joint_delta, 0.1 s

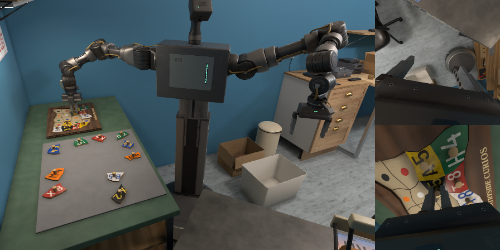R joints 89 124 -119 74 -61 8 20, -26 -780 34, 0 0 -100, -37 93 0, 15. L joints -12 118 6 120 -69 19 129, 360 522 256, 0 0 -100, 0 -100 0, 110. Torso joints 792. Base. Camera 1286 155 718, -88 -12 -46, -16 99 4

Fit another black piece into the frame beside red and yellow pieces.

R501500498500501499500515 B500500500
